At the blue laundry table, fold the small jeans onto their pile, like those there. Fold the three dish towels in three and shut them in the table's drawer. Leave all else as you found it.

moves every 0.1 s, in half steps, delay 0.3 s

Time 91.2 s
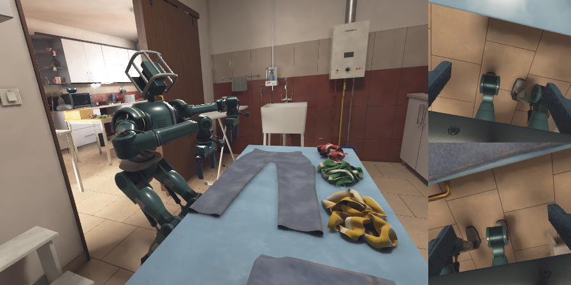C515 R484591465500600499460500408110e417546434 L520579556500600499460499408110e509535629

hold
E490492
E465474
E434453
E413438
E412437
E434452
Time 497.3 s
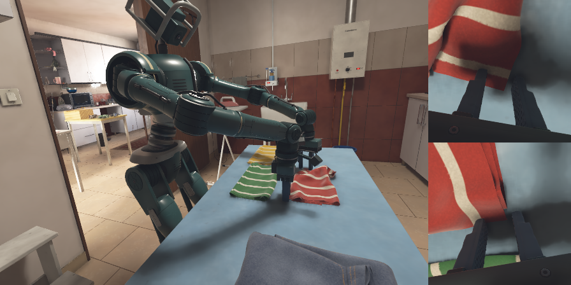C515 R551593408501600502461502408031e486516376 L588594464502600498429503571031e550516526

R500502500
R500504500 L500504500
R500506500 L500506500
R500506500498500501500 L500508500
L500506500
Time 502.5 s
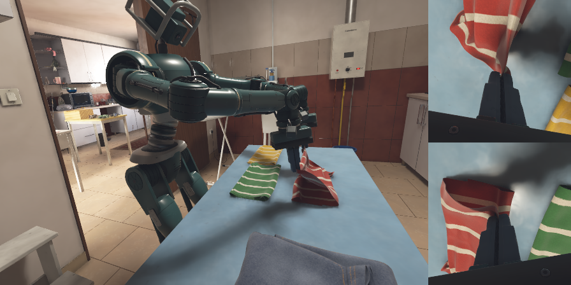C515 R558568405515599495401516506002e485507371 L586568461515599493410516541002e553505534

R500500500500502500500
hold
hold
hold
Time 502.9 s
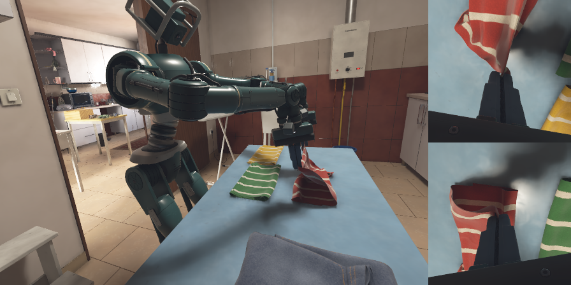C515 R559566404516599494402517513002e485507371 L586566461516599493410517539002e553505535

hold
R501490497499502498500 L501490497499498498500
R505480496498504496500 L503480497498498496500
R508466494500506494500 L505466496498500494500
R510456492500508494500 L505456496498500494500
R509446490499510492500 L506446493497500493500
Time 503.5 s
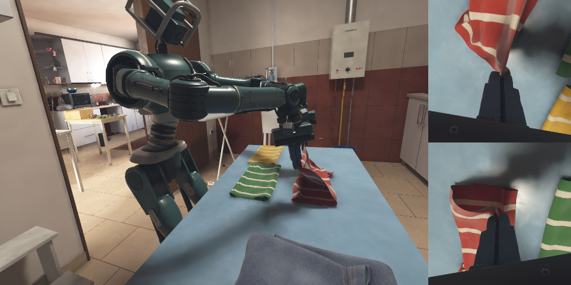C515 R559565404517598493403518514002e485506370 L586565461517598493410518539002e553504535

R511442489500510489500 L506442493496500491500
R511438489500510489500 L507438495496500491500
R511438489498510490500 L506436493496500491500
R510438492498510490500 L506438493496500491500
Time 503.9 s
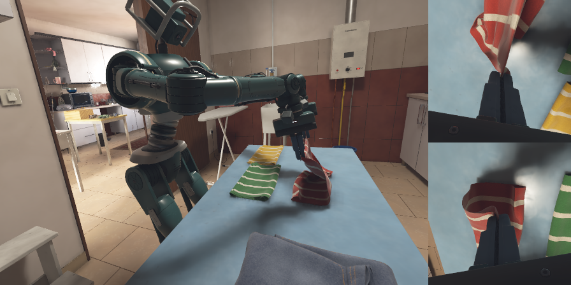C515 R561555402522597491405524520002e484502369 L587555459522597491411524538002e554500536

R510438492498512490500 L507438495496498491500e500468506
R510438492500512489500 L507436495495498489500e502468504
R508438492500512489500e499484498 L505438496495500489500e500470504
R505438496498512490500e499476498 L505438496496500491500
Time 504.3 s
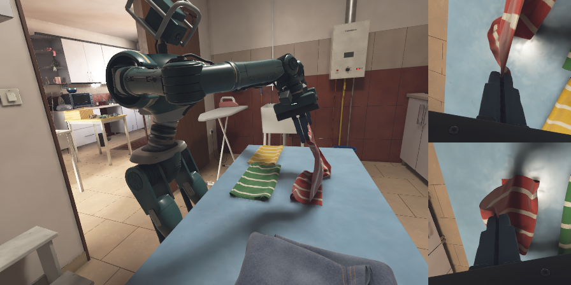C515 R563541400529595489409531527002e483496368 L588541458529595488413531537002e554494536

R505436496497510488500 L504438498496500491500
R506436498498506490500 L504436498496500491500
R504438498497502493500 L504438500496500491500
R503438497494500492500 L504436498496500491500
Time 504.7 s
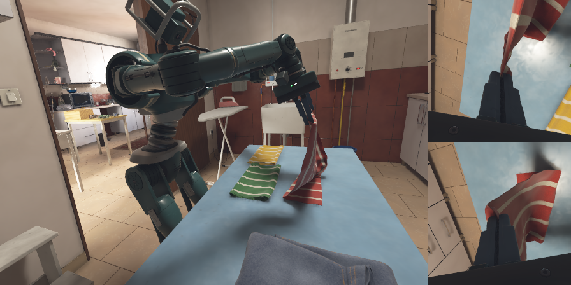C515 R565527399536592485415539535002e483490367 L589527457536592485415539536002e554487537

R502438499496500491500 L502436499497500493500
R502436499497500493500 L502436499497500493500
R504436498497500493500 L504436498496500491500
R504436498496500491500 L502436499496500491500
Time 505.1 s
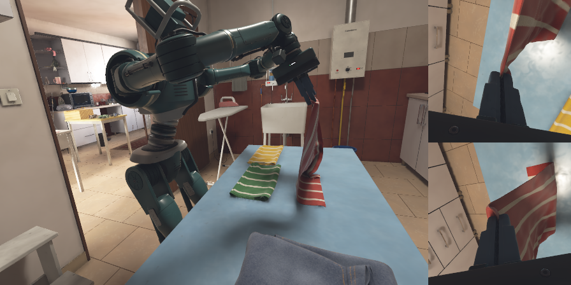C515 R565513399542589482418546535002e483484367 L590513457542589482418546535002e553481537

R503436497496500491500 L502436499496500491500
R501436497496500491500 L502436499498500490500
R502438499496500491500 L502438499499500492500
R502444499495502493500 L502442499497500493500
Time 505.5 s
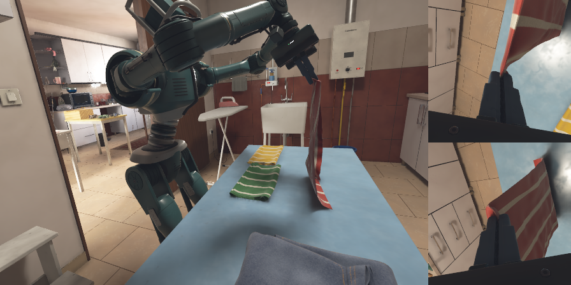C515 R566499399547586480421551534002e483478368 L590499457547586479421551533002e553476537

R502452499496502495500 L503450501497498493500
R502462499498500494500 L503464501498498494500
R502474499 L502474499498500496500e493482499
R501488497499500498500 L501486497
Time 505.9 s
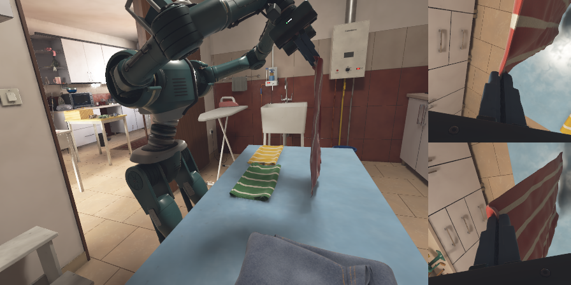C515 R566487398552583477424556533002e483472370 L591486457552582478424557532002e551470535

hold
hold
hold
hold
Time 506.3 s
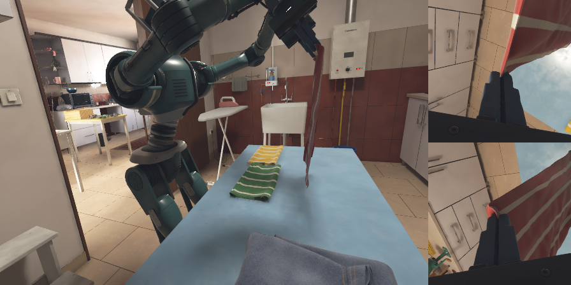C515 R566482398554581477425558532002e483471371 L591481456554581477425559532002e550468535

hold
R500500500
hold
hold
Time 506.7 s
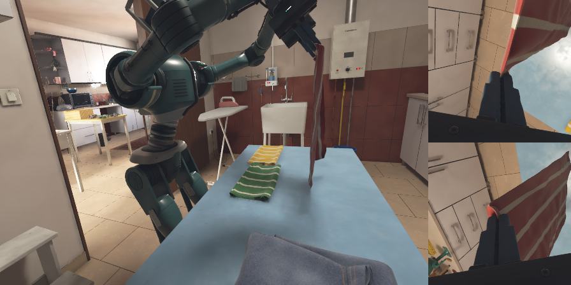C515 R566482398554581477425558532002e483471371 L591481456554581477425559532002e550468535

hold
hold
hold
hold
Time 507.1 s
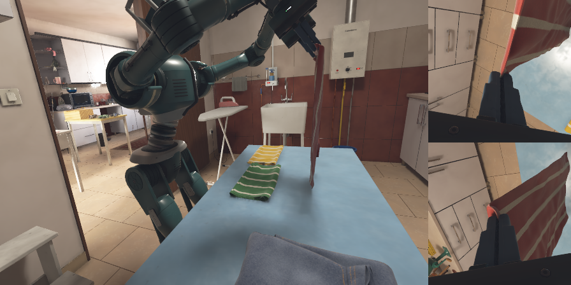C515 R566482398554581477425558532002e483471371 L591482456554581477425558532002e550468535

hold
hold
hold
hold
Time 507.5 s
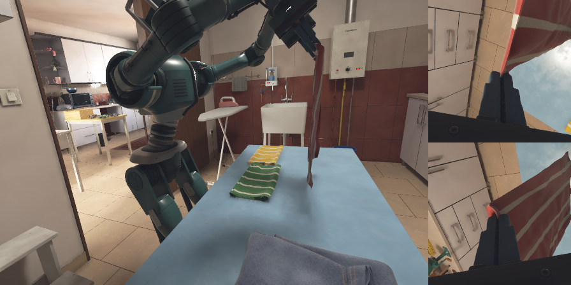C515 R566482398554581477425558532002e483471371 L591482456554581477425558532002e550468535

hold
hold
hold
hold
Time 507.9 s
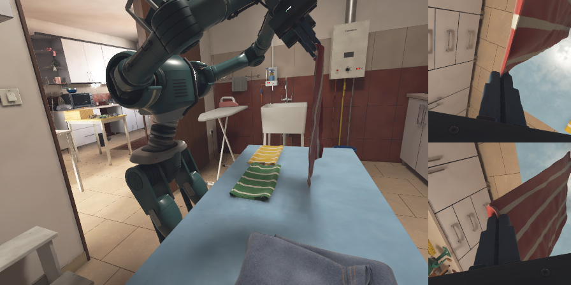C515 R566482398554581477425558532002e483471371 L591482456554581477425558532002e550468535

hold
hold
hold
hold
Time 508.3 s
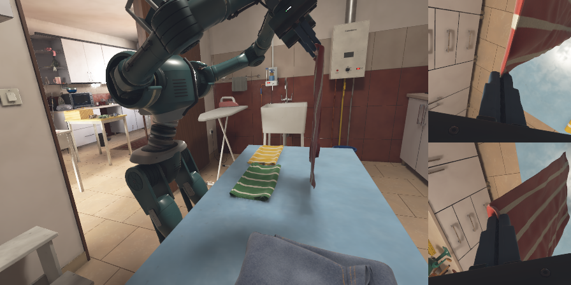C515 R566482398554581477425558532002e483471371 L591482456554581477425558532002e550468535

hold
hold
hold
hold
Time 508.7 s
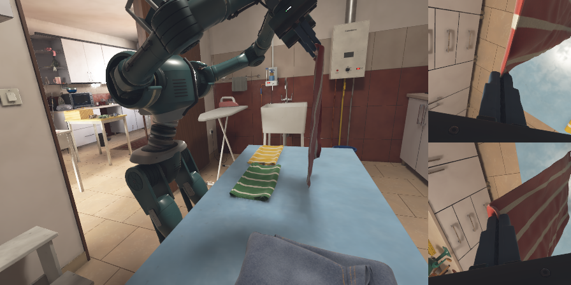C515 R566482398554581477425558532002e483471371 L591482456554581477425558532002e550468535

hold
hold
hold
hold
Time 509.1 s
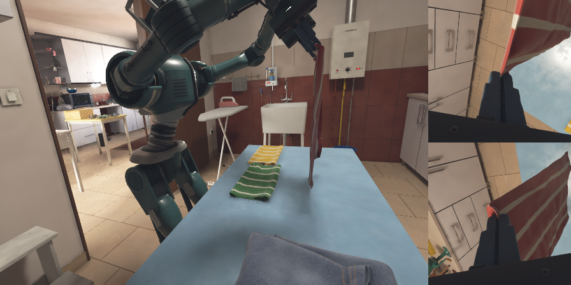C515 R566482398554581477425558532002e483471371 L591482456554581477425558532002e550468535

R500510500 L501510502
R500522500 L501522502
R501534497 L502536499
R501542497 L502544499
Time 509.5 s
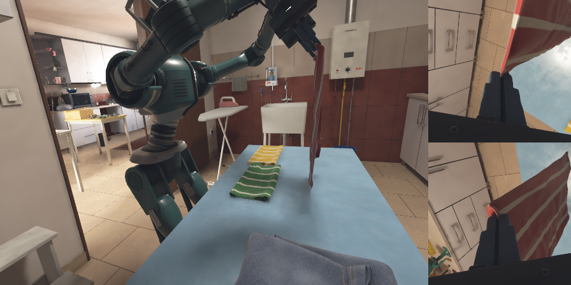C515 R566482398554581477425558532002e483471371 L591482456554581477425559532002e551469535

R499548498 L500548500
R496550500 L497550503
R482548508502500504500 L483548507502500504500
R467544514503500507500 L467544514502500506500
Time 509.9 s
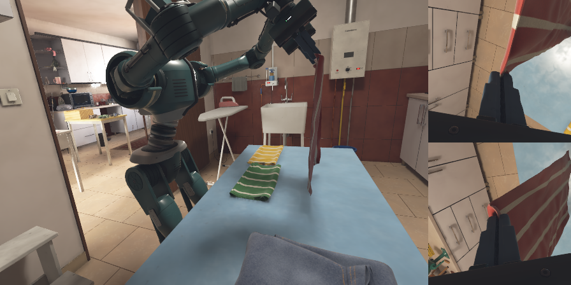C515 R566490398554581477425559532002e482476369 L591490456554581477425559532002e552473537

R453542517503500507500 L455542521503500507500
R447540519503500507500 L451540522503500507500
R451540518503502507500 L452542520503500507500
R456542518504502509500 L454542519504500509500e498510520
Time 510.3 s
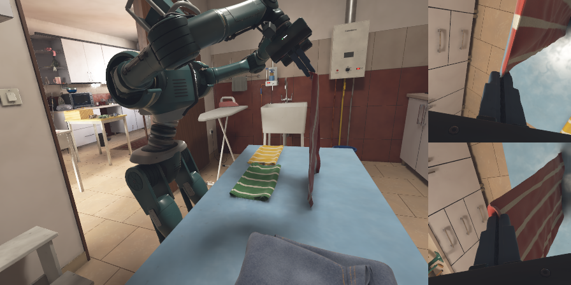C515 R562500400551583478424556532002e479481365 L586500458552583478424556532002e552478541

R456542518502500510500 L456542520504500509500
R457540518501500508500 L458542519504500509500
R457540516504500509500 L457542518504500509500
R457542516504500509500e487510490 L457540518504500509500
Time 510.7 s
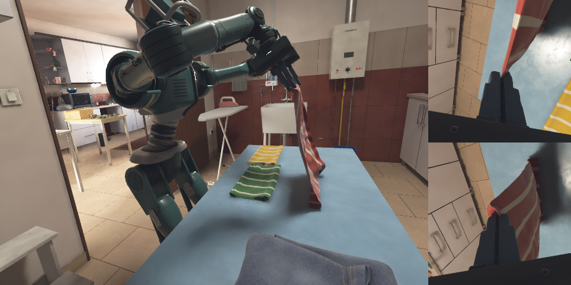C515 R551509405547586480421551534002e477484363 L576509463547586480421551534002e552481546

R455542516504500509500 L457542518504500509500
R456542518504500509500 L458542519504500509500
R456540518504500509500 L458542519506500508500
R457540518504500509500 L458542519506500508500
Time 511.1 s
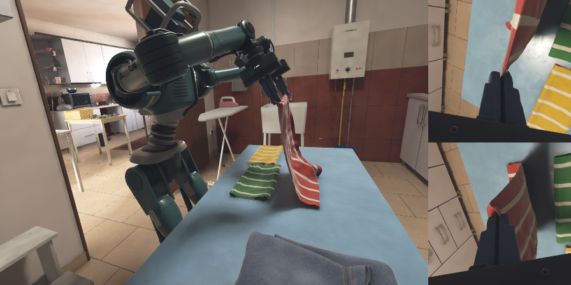C515 R542518409541589482418545535002e474487360 L567518467541589482418545535002e552485549

R457542516504500509500 L457542518504500509500
R459544515502502510500 L457542518504500509500
R459544517502502510500 L459544517504500509500
R459544517504500509500 L460546519504500509500
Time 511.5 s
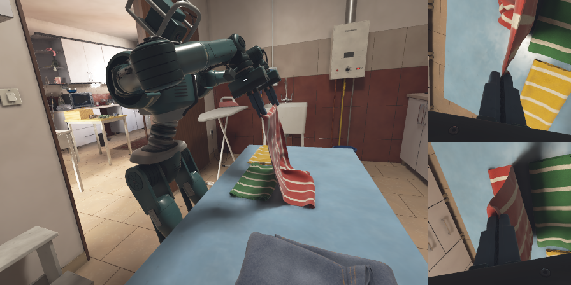C515 R532527413536592486415538536002e472492359 L557527471535592485415538536002e552489551

R459544515505500511500 L460546519505500511500
R459546515505500513500 L461544516505500513500
R461546516505500513500 L461546516505500513500e498514505
R461546516505500511500 L462548518505500511500
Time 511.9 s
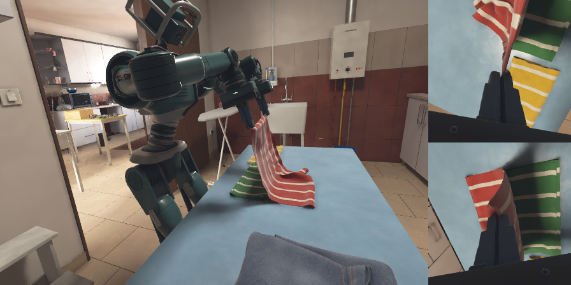C515 R523537416529595488413532537002e471496358 L548537475529595487413532537002e551494553

R459546517505500511500 L462546518505500511500
R460546514505500513500 L463546515505500513500
R466542512503500512500 L467542514506500510500
R471536510502500510500 L471538514506500508500
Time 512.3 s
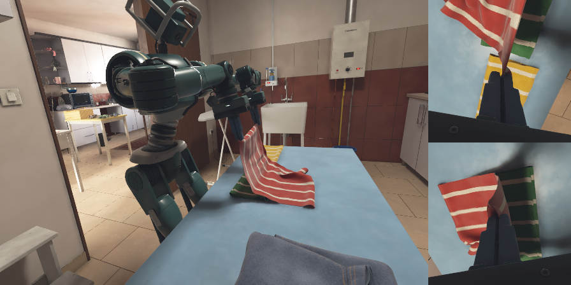C515 R515547420521597492410522538002e469502358 L540547478521597491410523538002e550498555

R478526509503500507500 L479528511503500507500
R483520507502500506500 L486520508502500506500
L493508503
L498502501
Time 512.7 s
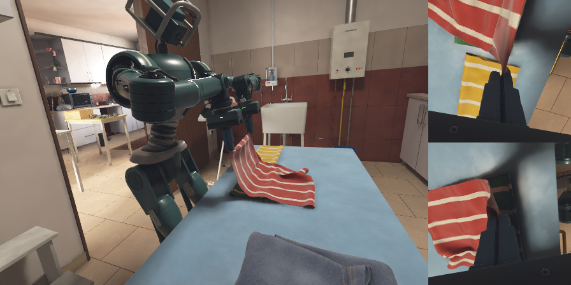C515 R508556423513599494409514539002e468506358 L533556481513599494409514539002e550502555

hold
hold
R500500500
hold
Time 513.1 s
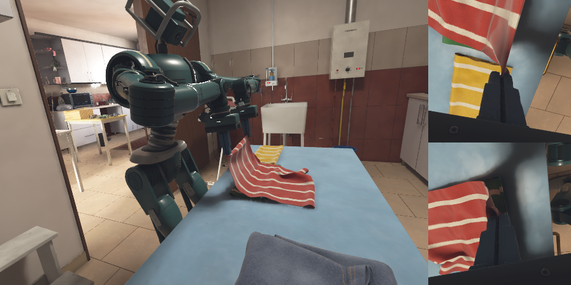C515 R506558424511599495409512539002e468507359 L531558482511599495409512539002e550503555

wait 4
R499504498502500504500 L498502501502500504500
R500506500503500507500 L498506501503500507500
R500510500505500511500 L500512500505498511500
R500514500506500515500 L499514498505498513500
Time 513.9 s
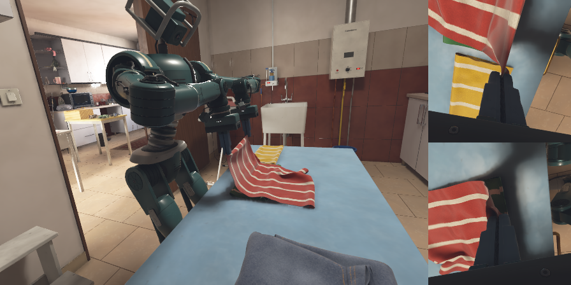C515 R506558424511599496409511539002e468507359 L531558482510599495409511539002e550503555

R500518500508500518500 L501518497507500517500
R502520499506500519500 L503520497508500520500
R507524497506500519500 L507522497508500518500
R513524495507500517500 L511524495507500517500
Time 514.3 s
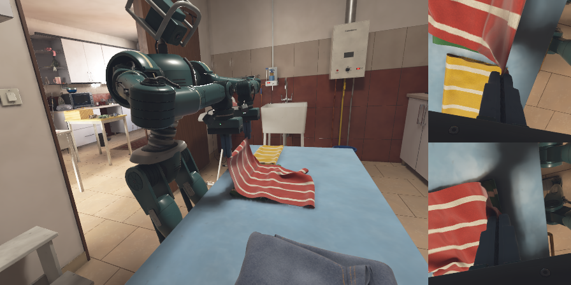C515 R506561424500600500408500539002e468509359 L531561482501600500408501539002e550504554

R518524492506500515500 L518524492506500515500
R526524489505500513500 L526524489506500515500
R531526487506500515500 L531526487505500513500
R535526486506500515500 L535526486505500513500
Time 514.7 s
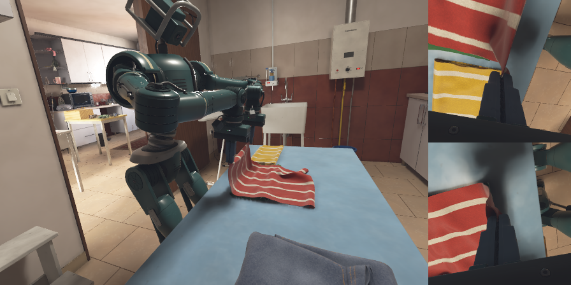C515 R509566423487599505409486539002e470511361 L534566480487599505409486539002e550507551

R535526486505500513500 L535526486505500513500
R531526487505500513500 L533526486505500513500
R530528488505500511500 L530526488505500511500
R530528488504500509500 L530526488504500509500
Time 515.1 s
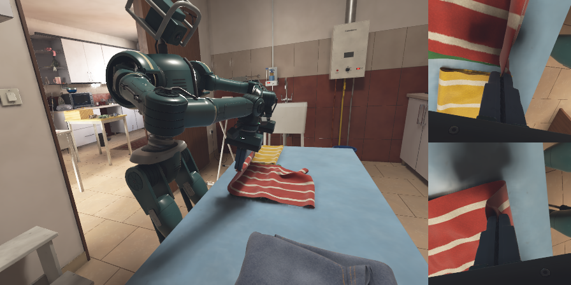C515 R516572420476597510411474538002e474514364 L541572477477597510411475538002e551510546

R528528489503500507500 L529528490503500507500e503506471
R528528489503500507500 L529528490505500507500
R528528489503500507500 L528528489505500507500
R525528487503500507500 L526528489503500507500
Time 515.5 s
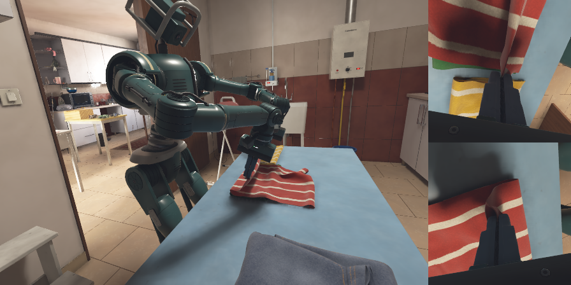C515 R523578417469594513414466537002e478516368 L547578475469594513413466537002e551512539

R524528490502500506500 L524526490503500507500
R520524492502500506500 L522522491502500506500
R515518494502500504500 L517516493502500504500
R511512495501500502500 L509512496
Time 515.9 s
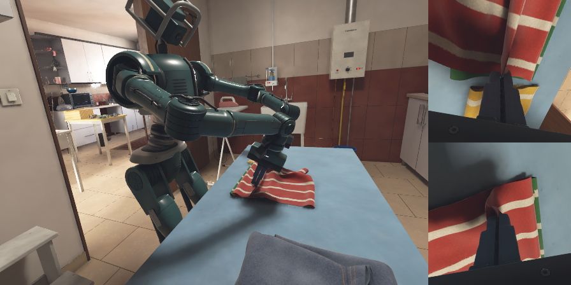C515 R528584415463592516416460536002e482519373 L553584472463592516416460536002e551515532

L504506498
hold
hold
hold
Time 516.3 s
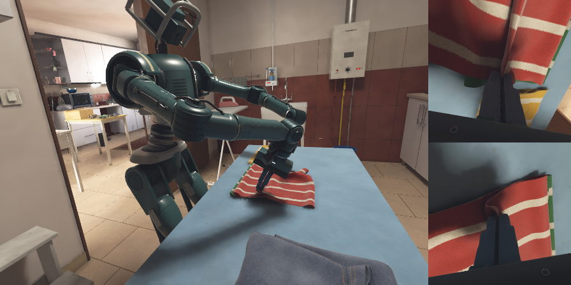C515 R531587414461591517417458536002e485520376 L555587471462591517416458536002e550517529

R500500500501500502500
R502500499500500500529 L502500499500500500529
R504500498499500498500 L504500498
R507500497498500494500 L507498497498500496500
R511500495497500493500 L509498496497500493500
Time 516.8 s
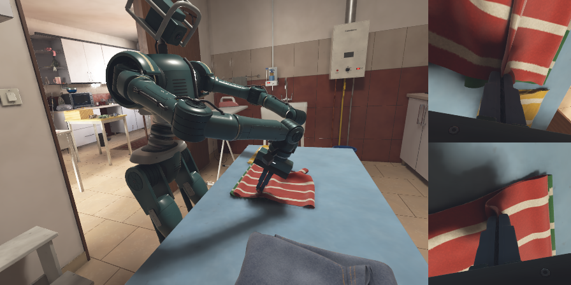C515 R531587413461591517417458536004e485520376 L555587471462591516416458536002e550517529

R511500495495500489500 L511500495495500489500
R511500495495500487500 L513502495495500487500
R513500495494500485500 L513502495494500485500
R513502495493500483500 L513502495493500483500
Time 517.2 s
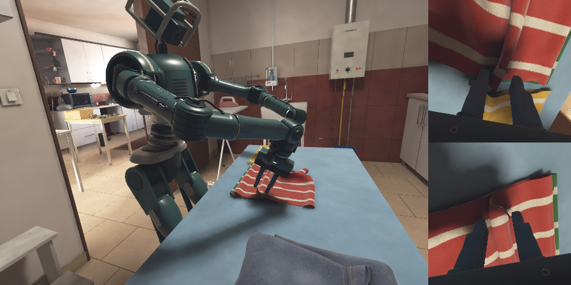C515 R532587413465593515415462536031e484519375 L557587470465593515415462536031e551516529

R513502495493500483500 L513502495493500483500
R513502495493500483500 L513502495493500483500
R513502495494500485500 L514502497493500483500
R513504495494500485500 L513502495494500485500
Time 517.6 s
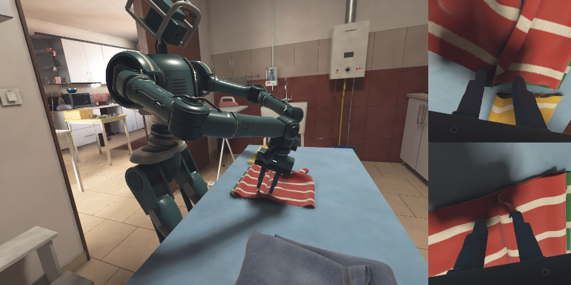C515 R535587412476597510411474538031e482518373 L560587469476597510411474538031e551515532

R513504495493500483500 L513502495494500485500
R515502494494500485500 L515502494492500486500
R518500492495500487500 L518500492492500486500
R524500490495500489500 L526500489495502489500e503492497
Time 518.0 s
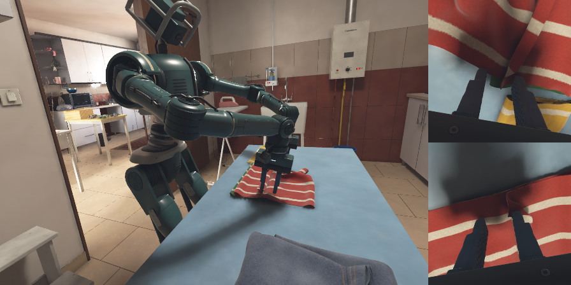C515 R538588410488599505409487539031e481518371 L563587468488599505409487538031e551515535

R530498488496500491500 L530498488498500490500
R530496488498500494500 L529494486498500494500
R526490489498500496500 L523492488
R522486491 L521484487499500498500
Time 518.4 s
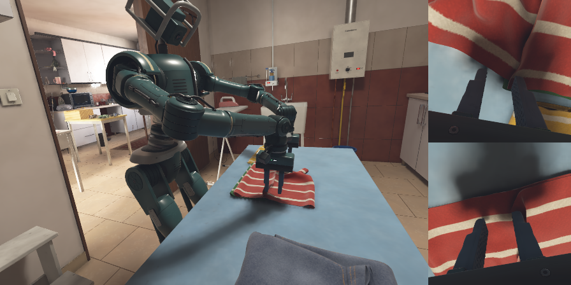C515 R543588408497600501408497539031e481517371 L568587466497600501408497539031e551513535

R520482490 L518478486
R517478489 L517474482
R517478489 L517474482
R518480491 L515478483
